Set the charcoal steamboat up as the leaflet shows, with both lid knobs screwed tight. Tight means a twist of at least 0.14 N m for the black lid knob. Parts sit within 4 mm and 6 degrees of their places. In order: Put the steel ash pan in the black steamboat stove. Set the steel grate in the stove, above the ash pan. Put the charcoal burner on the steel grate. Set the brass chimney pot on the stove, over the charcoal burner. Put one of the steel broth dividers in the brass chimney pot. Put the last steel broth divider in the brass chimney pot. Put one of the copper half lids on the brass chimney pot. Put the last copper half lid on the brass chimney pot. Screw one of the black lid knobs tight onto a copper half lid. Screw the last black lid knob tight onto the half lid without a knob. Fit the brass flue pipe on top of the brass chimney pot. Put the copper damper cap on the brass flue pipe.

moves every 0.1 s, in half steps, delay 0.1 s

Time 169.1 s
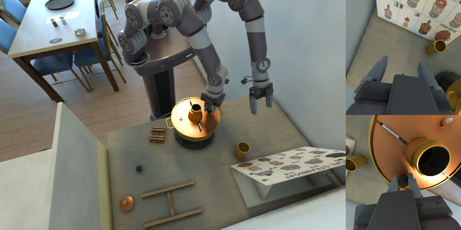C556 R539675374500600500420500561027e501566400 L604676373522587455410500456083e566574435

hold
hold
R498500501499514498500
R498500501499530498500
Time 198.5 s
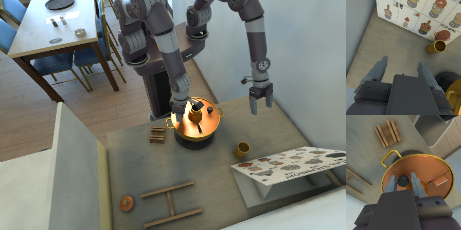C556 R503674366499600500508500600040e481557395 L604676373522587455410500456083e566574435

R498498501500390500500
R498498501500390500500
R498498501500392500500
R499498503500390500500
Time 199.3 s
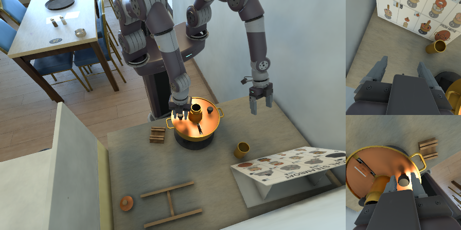C556 R503674366499600500401499487040e481557395 L604676373522587455410500456083e566574435

R498500501500392500500
R499498503501390502500
R499498503501390502500
R498498501500390500500
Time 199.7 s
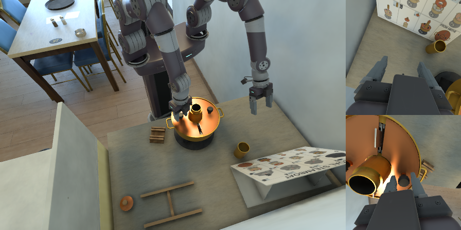C556 R503674366499600500443500418040e481557395 L604676373522587455410500456083e566574435

R498498501500390500500
R498498501500390500500
R498500501500390500500
R498500501500390500500
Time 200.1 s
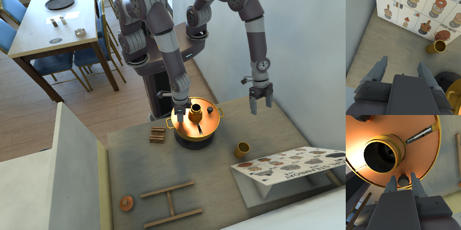C556 R503674366500600500523500403040e481557395 L604676373522587455410500456083e566574435

R499498503500390500500
R499498503500390500500
R498498501498390501500
R498498501498390501500
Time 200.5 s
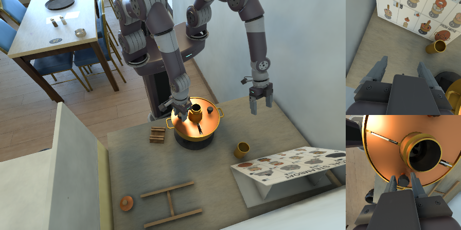C556 R503674366500600500588500452040e481557395 L604676373522587455410500456083e566574435

R498498501500390500500
R500498500500396500500
R500498500500436500500
hold
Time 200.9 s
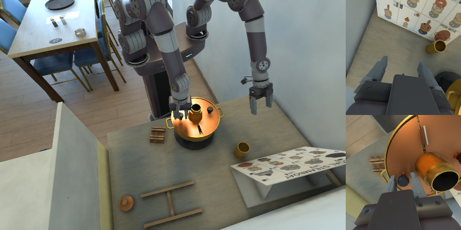C556 R503674366500600500600500509040e481557395 L604676373522587455410500456083e566574435

R499498503500498500500
hold
hold
R498500501
R498500501500526500460
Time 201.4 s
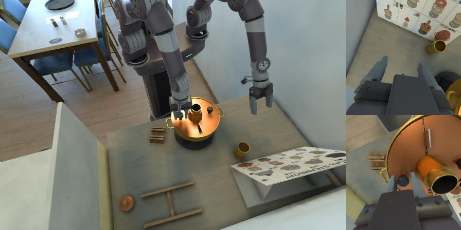C556 R503674366500600500600500507040e481557395 L604676373522587455410500456083e566574435

R498498501500570500500
R498498501499598498500
R498498501499608498500
R499498503500612500500
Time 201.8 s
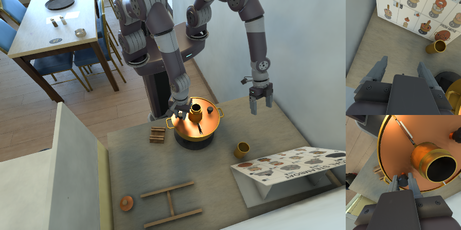C556 R503674366500600500579500438027e481557395 L604676373522587455410500456083e566574435

R499498503500610500500
R498498501500610500500
R498498501500610500500
R499498503500608500500
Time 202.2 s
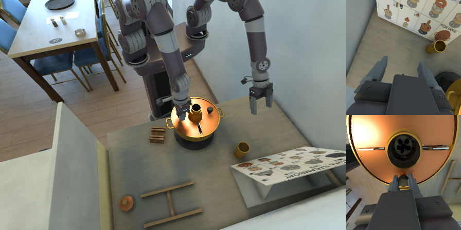C556 R503674366499600500506500400027e481557395 L604676373522587455410500456083e566574435

R499498503499608498500
R498498501497610499500
R498498501500612500500
R498500501500610500500
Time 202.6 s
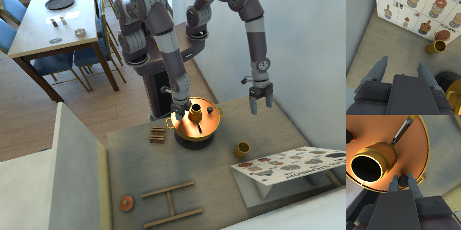C556 R503674366499600500438500421027e481557395 L604676373522587455410500456083e566574435

R498500501500610500500
R498498501497610499500
R498498501498610501500
R499500503500610500500
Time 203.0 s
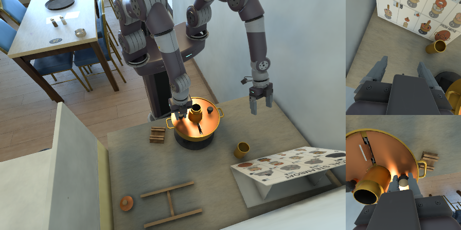C556 R503674366499600501400499493027e481557395 L604676373522587455410500456083e566574435

R499500503499610498500
R498498501500610500500
R498498501500610500500
R498498501498608501500
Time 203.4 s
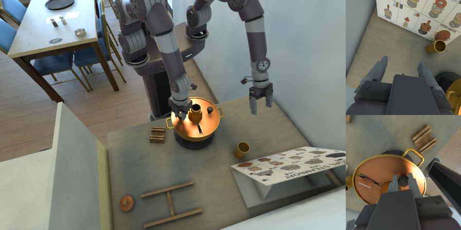C556 R503674366500600501435499576027e481558394 L604676373522587455410500456083e566574435

R498498501500612500500
R499500503499612498500
R498500501499610498500
R498498501500610500500
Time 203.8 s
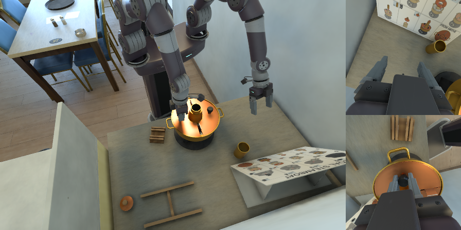C556 R503674366500600501503499600027e481558395 L604676373522587455410500456083e566574435

R500498500500610500500
R501498502500560500513
R499498503498476501500
R498498501500418500500
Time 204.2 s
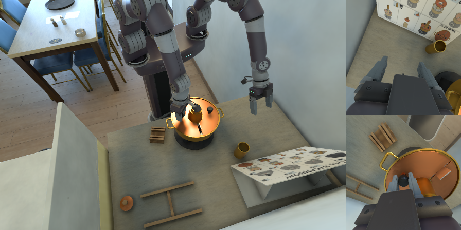C556 R504674366500600500531500595040e481557395 L604676373522587455410500456083e566574435

R498500501500398500500
R498500501500398500500
R497498504500398500500
R499498503500396500500
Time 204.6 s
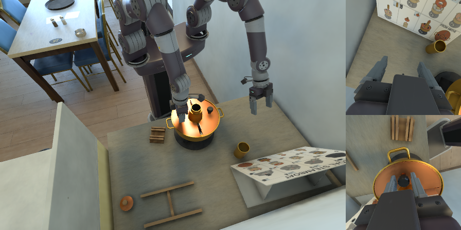C556 R503674366500600500464500593040e481557395 L604676373522587455410500456083e566574435

R498498501500396500500
R498498501500396500500
R498498501501398502500
R499498503501398502500
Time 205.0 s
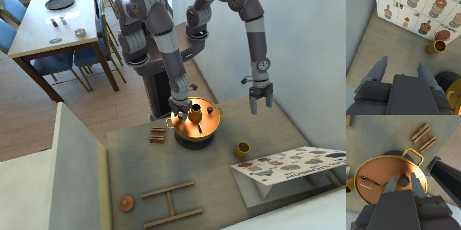C556 R503674366499600500405499532040e481558395 L604676373522587455410500456083e566574435

R499500503500396500500
R498500501500396500500
R498498501500398500500
R498498501500398500500
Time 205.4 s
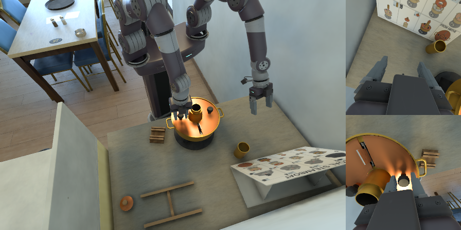C556 R503674366500600500411500455040e481558395 L604676373522587455410500456083e566574435

R498498501500398500500
R498498501501398502500
R499498503501398502500
R499498503500396500500
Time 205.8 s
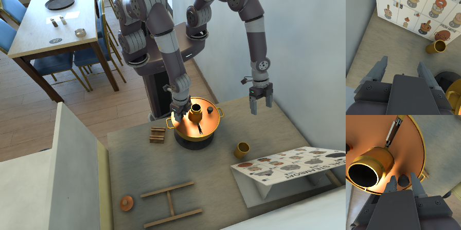C556 R504674366499600501468500405040e481558394 L604676373522587455410500456083e566574435

R498498501500398500500
R498498501500398500500
R498500501500398500500
R498500501500398500500
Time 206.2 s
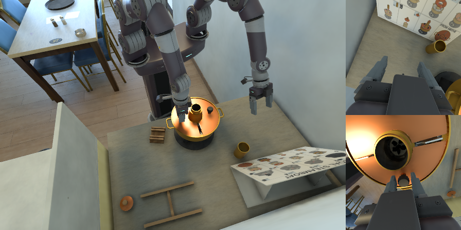C556 R503674366499600500544501410040e481558394 L604676373522587455410500456083e566574435

R498498501500396500500
R499498503500444500460
R499498503499528498500
R498498501497582499500
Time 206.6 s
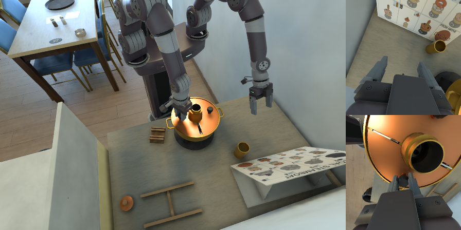C556 R503674366500600500564500423027e481557395 L604676373522587455410500456083e566574435

R498498501500600500500
R498500501500602500500
R498500501500600500500
R498498501497602499500
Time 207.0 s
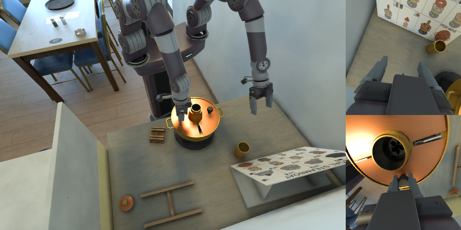C556 R503674366499600501493501400027e481558394 L604676373522587455410500456083e566574435

R498498501497602499500
R499500503500600500500
R498500501500602500500
R498498501497600499500
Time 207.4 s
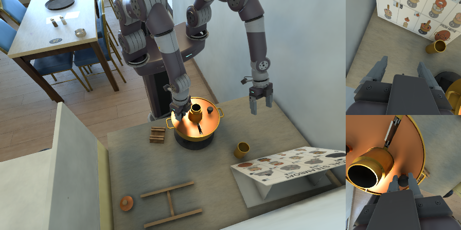C556 R503674366500600501419500441027e481558394 L604676373522587455410500456083e566574435

R498498501498600501500
R499500503500602500500
R500500500499602498500
R498500501500600500500
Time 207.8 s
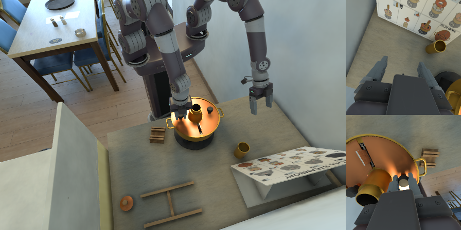C556 R503674366500600501400500505027e481558394 L604676373522587455410500456083e566574435

R498500501498600501500
R499500503498602501500
R499500503500600500500
R499500503500578500500
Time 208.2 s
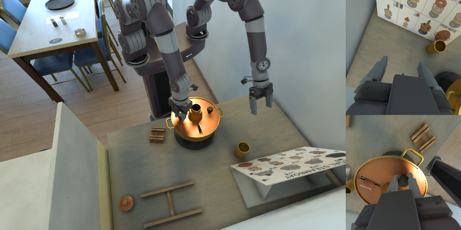C556 R503674366500600501431499573027e481558394 L604676373522587455410500456083e566574435

R499500503500538500500
hold
hold
R498500501500514500500
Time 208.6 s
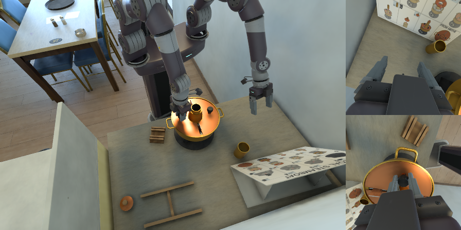C556 R503674366500600500444499583027e481558394 L604676373522587455410500456083e566574435

R498500501500530500500
R498500501500536500500
R498498501500536500500
R498498501500536500500
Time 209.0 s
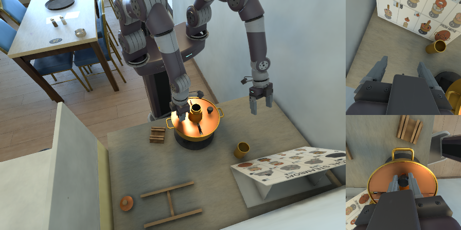C556 R503674366500600501470499595027e481558394 L604676373522587455410500456083e566574435

R499498503500534500500
R499498503499534498500
R498498501499536498500
R500500500500536500500
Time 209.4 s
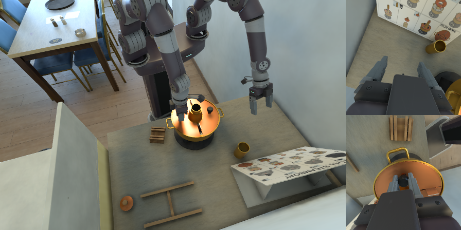C556 R503674366500600501493499600027e481558395 L604676373522587455410500456083e566574435

R501500502500536500500
R500498500499536498500
R500498500500534500500
R498498501500486500500
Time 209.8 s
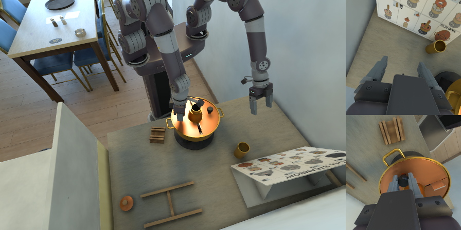C556 R503674366500600501518499598027e481558394 L604676373522587455410500456083e566574435

hold
hold
hold
hold
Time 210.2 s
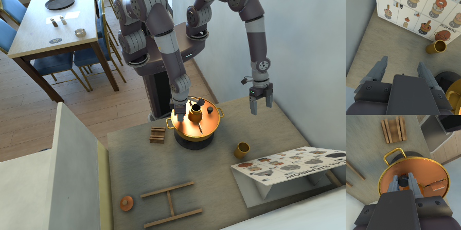C556 R503674366500600501508499600027e481558394 L604676373522587455410500456083e566574435

R497498504500512500500
R497500504500524500500
R501498502500518500500
R500498500
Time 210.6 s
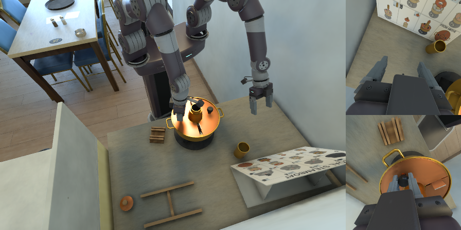C556 R503674367499600501519499598027e481558394 L604676373522587455410500456083e566574435

hold
hold
R500498500500496500500
R500498500500490500500
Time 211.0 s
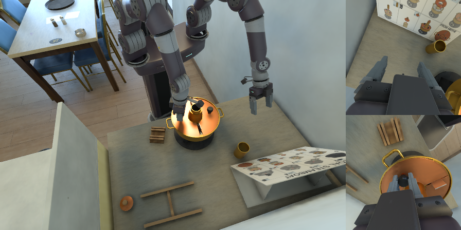C556 R503674366500600501517499599027e481558394 L604676373522587455410500456083e566574435

R499498503500492500500
R499498503500496500512
hold
hold
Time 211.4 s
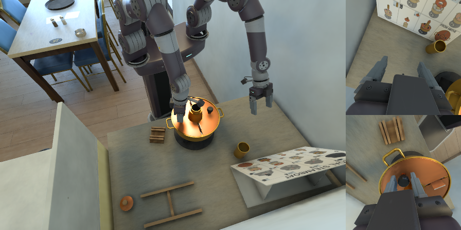C556 R503674366500600501514499599039e481558394 L604676373522587455410500456083e566574435

hold
R498498501 L497498499
R498486501 L492502493500504500500
R498472501499500498500 L485506481500508500500
R499458498496494488500 L471510459500516500500
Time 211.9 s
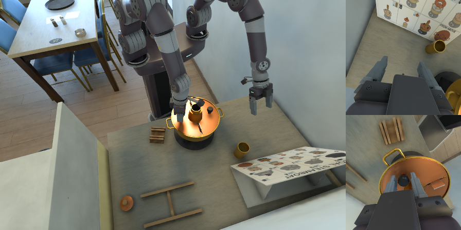C556 R504672366500600501514499599039e480556396 L603677372521587455409500458083e565575434

R498450492495486478500 L458516439502522499500
R485450476493470474500 L449520426503526501500
R471458459491456475504 L444522417501530502500
R455476442490444485500 L443524415501532502500
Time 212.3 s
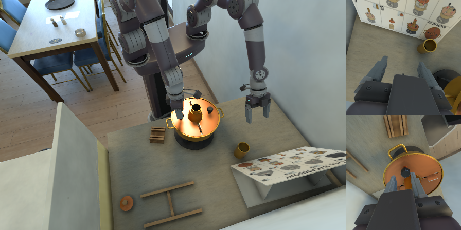C556 R501662361518598497493504600043e470550399 L593682355512588453403500477083e564580423

R444490430489438497500 L443524415500532500500
R438506427486438508500 L448520421500528500500
R435514426483438516500 L454516432500526500500
R437520429482440521500 L467512452500518500500
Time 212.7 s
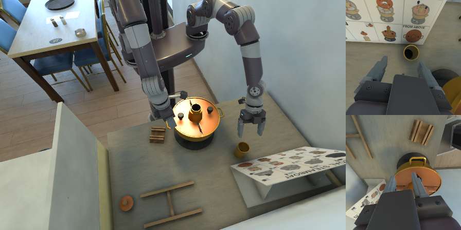C556 R488662345518598497449512585043e464554391 L582687338501588453400500498083e561591414

R440522430478442523500 L479506470500512500500
R442522431475442525500 L491500487
R446520434474442523500
R449520434471444522500
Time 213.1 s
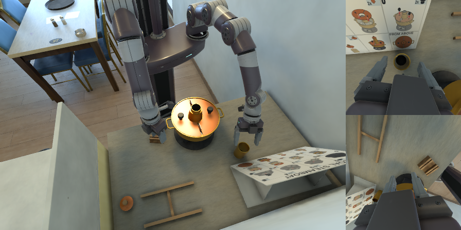C556 R476667329506599485416513553043e462559384 L579688334499589454400500504083e560595412

R450520432470444521500
R450520432469444519500
R452520433468446517500
R457520437469448514500
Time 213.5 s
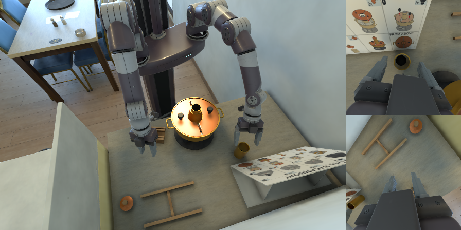C556 R466671316503595468402509517043e457565379 L579688334499588453400500504083e560595412

R460518442473454512500
R466514457478464510500
R479508473483476507500
R491502487490486503500
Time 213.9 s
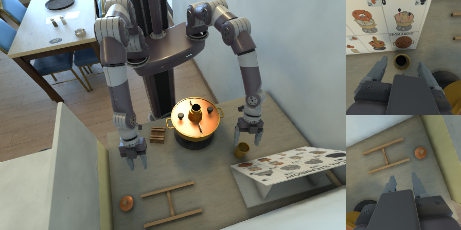C556 R458675304509588453401502486043e451575379 L579688333499588453400500504083e560595412

Re499520510 Le502502499
hold
R502498504498500501500
hold
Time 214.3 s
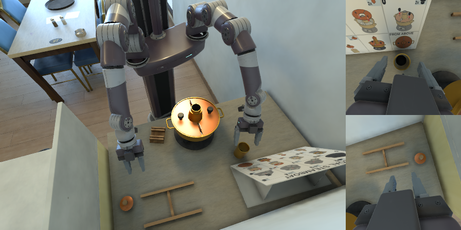C556 R457676303510587451402501482043e451577381 L579688334499588453400500504083e560595412

hold
R501498502 L499498503
hold
L501500502
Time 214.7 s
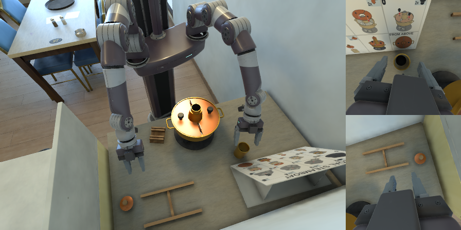C556 R457676303510587451402501482043e451577381 L579688333499588453400500504083e560595411

L500506500
L501518497
L502536495
L501548490498500501500
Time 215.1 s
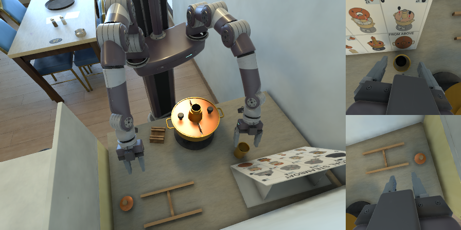C556 R457676303510587451402501482043e451577381 L579694332498589453400500504083e560600410

L501552490
L501548493
L500534496
L500518500
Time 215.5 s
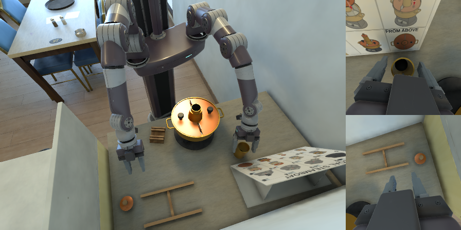C556 R457676303510587451402501482043e451577381 L579704330498588453400500504083e560611409

hold
hold
hold
L499498503500500500460
L499498503500500500460
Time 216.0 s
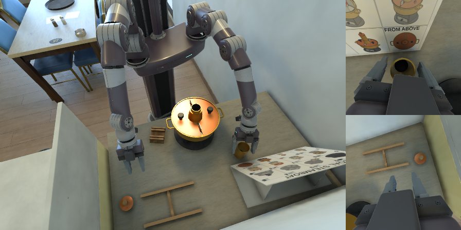C556 R457676303510587451402501482043e451577381 L579704330498588453400500504079e560612409

L501498502500500500460
L501498502500500500490
L500498504500500500490
L500498504500500500490
